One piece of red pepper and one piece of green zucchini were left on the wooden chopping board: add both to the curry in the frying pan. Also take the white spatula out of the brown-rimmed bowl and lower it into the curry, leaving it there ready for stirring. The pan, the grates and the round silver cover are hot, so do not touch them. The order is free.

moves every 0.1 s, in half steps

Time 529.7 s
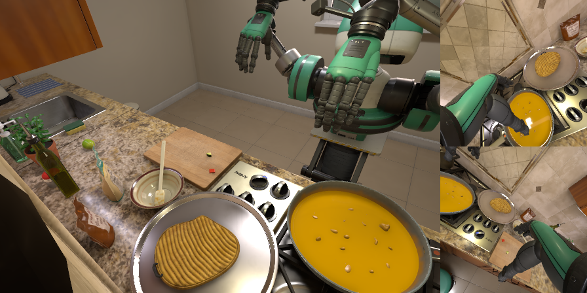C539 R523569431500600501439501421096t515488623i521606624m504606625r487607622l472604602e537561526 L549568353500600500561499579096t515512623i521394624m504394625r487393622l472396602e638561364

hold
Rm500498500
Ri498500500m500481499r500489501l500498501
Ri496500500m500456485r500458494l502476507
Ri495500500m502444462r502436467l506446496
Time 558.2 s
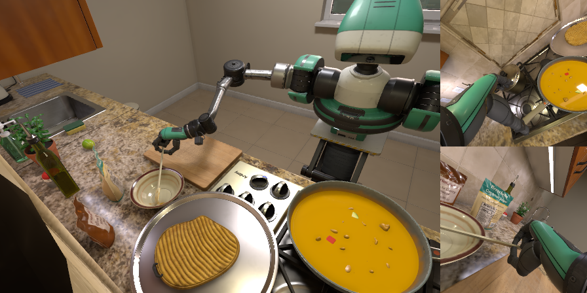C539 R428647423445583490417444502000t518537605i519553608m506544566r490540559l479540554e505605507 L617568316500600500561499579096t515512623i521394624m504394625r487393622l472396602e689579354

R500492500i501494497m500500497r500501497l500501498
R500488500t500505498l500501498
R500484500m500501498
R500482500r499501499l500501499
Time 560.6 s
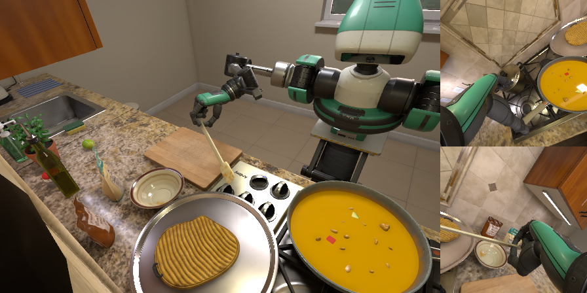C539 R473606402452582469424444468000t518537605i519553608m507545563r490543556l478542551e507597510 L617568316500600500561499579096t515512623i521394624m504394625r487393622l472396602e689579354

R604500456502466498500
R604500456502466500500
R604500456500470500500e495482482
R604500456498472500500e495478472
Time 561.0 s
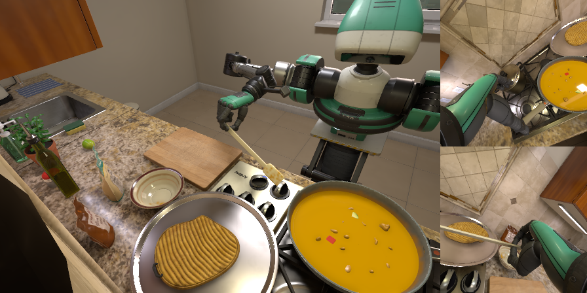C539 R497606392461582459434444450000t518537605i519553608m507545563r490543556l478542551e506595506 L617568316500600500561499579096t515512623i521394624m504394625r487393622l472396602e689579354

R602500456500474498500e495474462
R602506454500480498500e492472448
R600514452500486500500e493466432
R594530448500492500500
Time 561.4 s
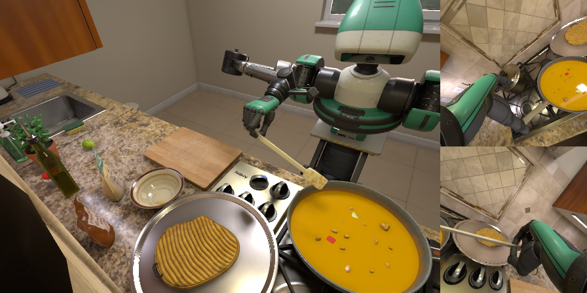C539 R517608382467582454441444442000t518537605i519553608m507545563r490543556l478542551e505589496 L617568316500600500561499579096t515512623i521394624m504394625r487393622l472396602e689579354

R582546447
R564560449
R548566454
R535566463
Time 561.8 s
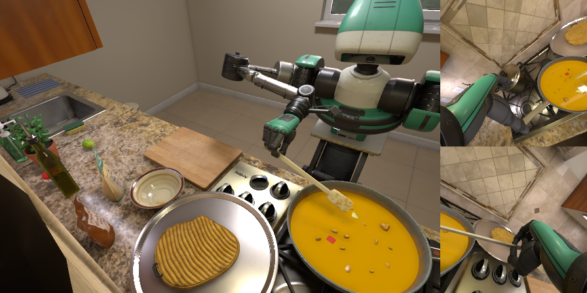C539 R530620373468583454441444441000t518537605i519553608m507545563r490543556l478542551e505587478 L617568316500600500561499579096t515512623i521394624m504394625r487393622l472396602e689579354

R529558467t501504499i502493495
R523550473
R519542479
R513534485
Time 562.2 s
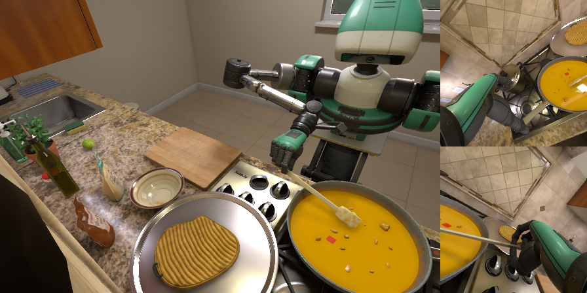C539 R534630367468583454441445441000t518537606i522552607m507545563r490543556l478542551e506589467 L617568316500600500561499579096t515512623i521394624m504394625r487393622l472396602e689579354

R510526490
R504514494
R502508498
hold
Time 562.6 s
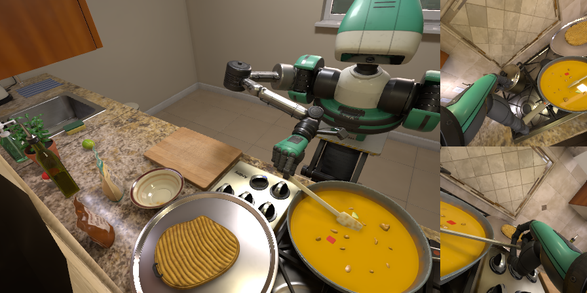C539 R535633366468583454441445441000t518537606i522552607m507545563r490543556l478542551e506591464 L617568316500600500561499579096t515512623i521394624m504394625r487393622l472396602e689579354

hold
hold
Rt501503499i499497498
R500500500t500499500i500499500
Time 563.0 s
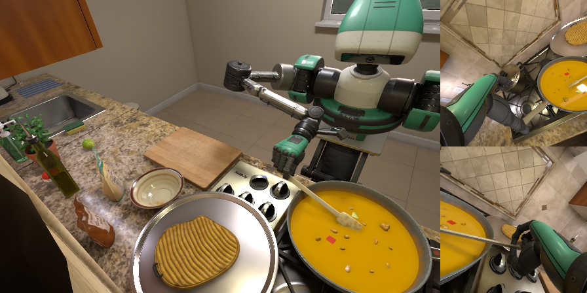C539 R535633366468583454441445441000t518537606i521552608m507545563r490543556l478542551e506591464 L617568316500600500561499579096t515512623i521394624m504394625r487393622l472396602e689579354

Ri500501500
Rt500498500i501502500
Rt500498500i500503500
Rt500497501i500504500m500500501
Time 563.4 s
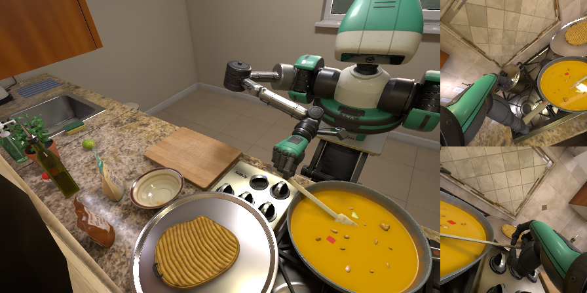C539 R535633366468583454441445441000t518534606i522554608m507545563r490543556l478542551e506591464 L617568316500600500561499579096t515512623i521394624m504394625r487393622l472396602e689579354

Rt500492501i499511500m500499505r500499502l500500503
Rt499488501i497515500m500500506r500498506l501498505
Rt498486501i497518500m500500506r500499504l500499503
Rt498489501i496514500m500500506r500497504l501498505
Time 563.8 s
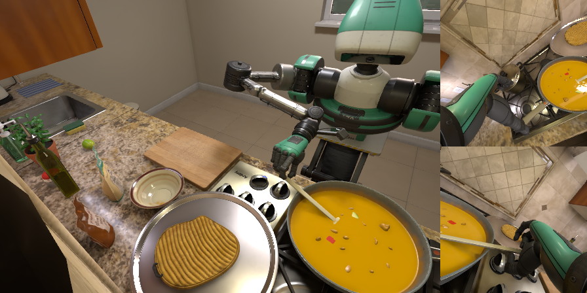C539 R535633366468583454441445441023t516521608i519572608m507544569r490541561l478540555e506591464 L617568316500600500561499579096t515512623i521394624m504394625r487393622l472396602e689579354

Rt498494500i497508500m500499505r500498504
Rt499497499
Rl500500502
Rt501500499i499501500r500501502
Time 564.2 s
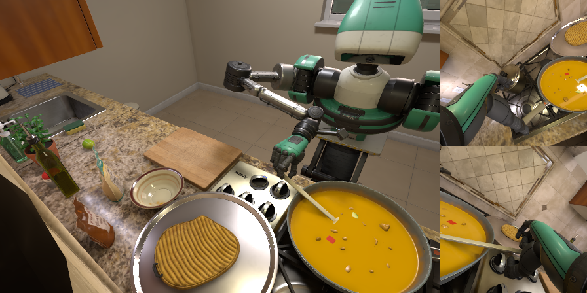C539 R535633366468583454441445441029t515516607i517577608m506543574r490539564l479539559e506591464 L617568316500600500561499579096t515512623i521394624m504394625r487393622l472396602e689579354

R500500502m500500501
R500502502
hold
hold
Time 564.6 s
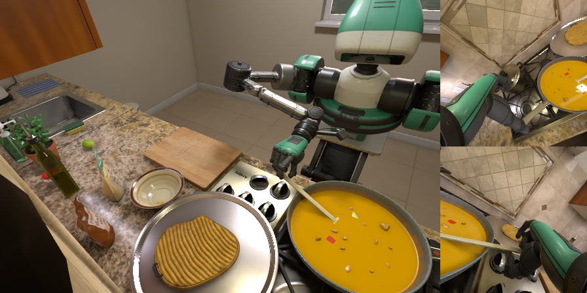C539 R535634366468583454441445441029t516517607i516578608m506543574r490540566l478539560e506591464 L617568316500600500561499579096t515512623i521394624m504394625r487393622l472396602e689579354

hold
R502498502
R504490506e500490504
R508478512e502484508
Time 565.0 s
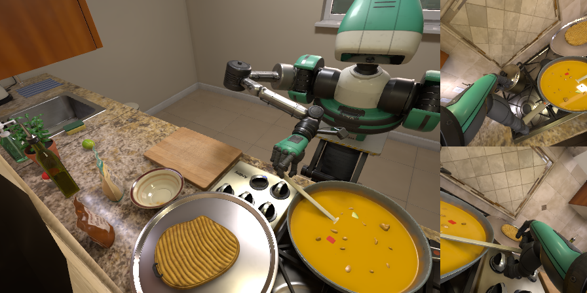C539 R535632367468583454441444441029t516517607i516578608m506543574r490540566l478539560e506591464 L617568316500600500561499579096t515512623i521394624m504394625r487393622l472396602e689579354

R511460522e499478520
R511442534e499476530
R502424542e496472550
R486414549
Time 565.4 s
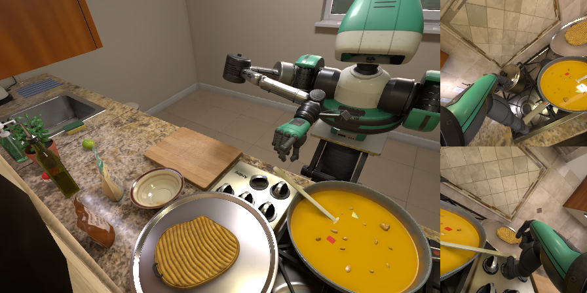C539 R536620374468583454441444441029t516517607i516578608m506543575r490540566l478539560e506586470 L617568316500600501561499579096t515512623i521394624m504394625r487393622l472396602e689579354

R474418549
R470428545
R471442535
R477454527
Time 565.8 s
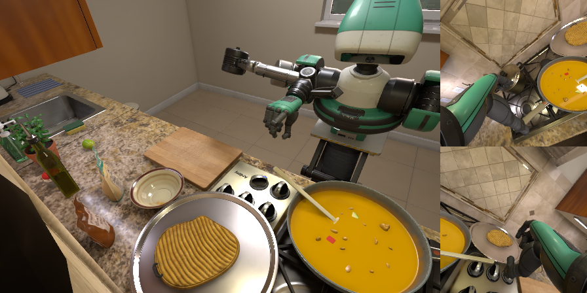C539 R531607382468583454441444441029t516517607i516578608m506543575r490540566l478539560e506584484 L617568316500600500561499579096t515512623i521394624m504394625r487393622l472396602e689579354

R485470519
R494486508
hold
hold
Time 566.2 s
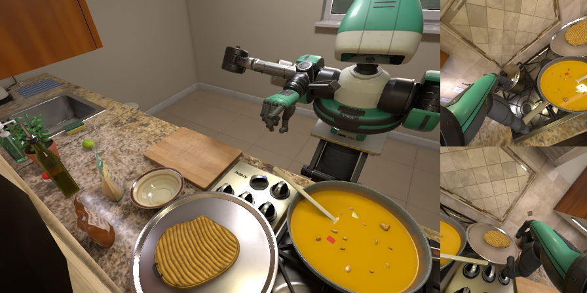C539 R529604384468583454441444441029t516517607i516578608m506543575r490540566l478539560e506584488 L617568316500600500561499579096t515512623i521394624m504394625r487393622l472396602e689579354

R500500500
hold
hold
hold
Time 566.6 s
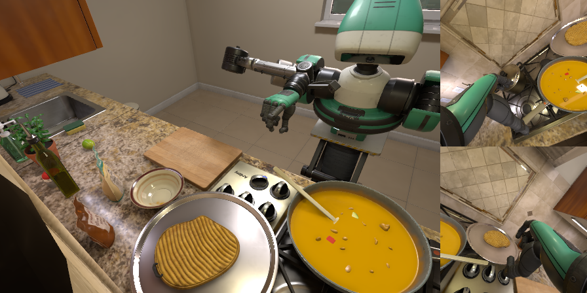C539 R529604384468583454441444442029t516517607i516578608m506543575r490540566l478539560e506584488 L617568316500600500561499579096t515512623i521394624m504394625r487393622l472396602e689579354

hold
hold
hold
hold
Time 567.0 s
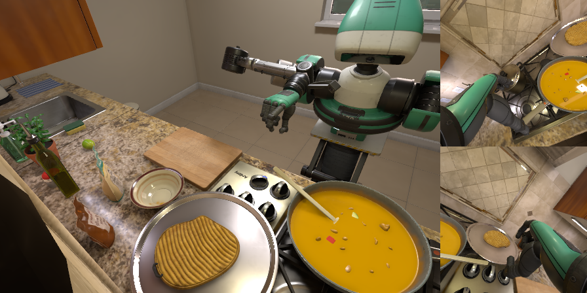C539 R529604384468583454441444441029t516517607i516578608m506543575r490540566l478539560e506584488 L617568316500600500561499579096t515512623i521394624m504394625r487393622l472396602e689579354

hold
hold
hold
hold
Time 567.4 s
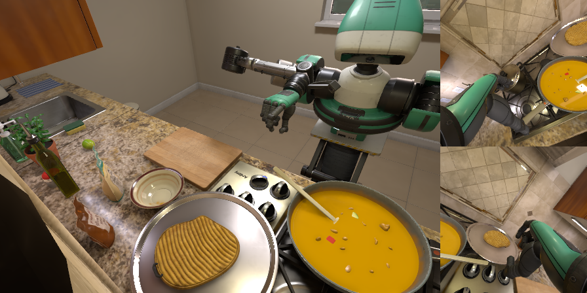C539 R529604384468583454441444441029t516517607i516578608m506543575r490540566l478539560e506584488 L617568316500600500561499579096t515512623i521394624m504394625r487393622l472396602e689579354

hold
hold
hold
hold
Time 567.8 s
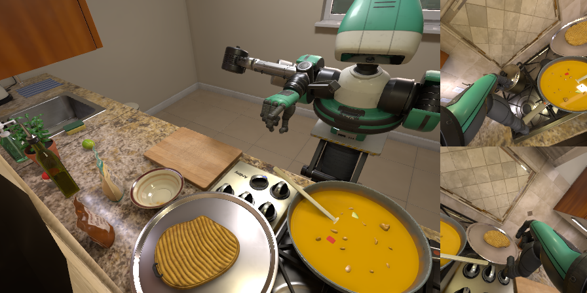C539 R529604384468583454441444441029t516517607i516578608m506543575r490540566l478539560e506584488 L617568316500600500561499579096t515512623i521394624m504394625r487393622l472396602e689579354

done
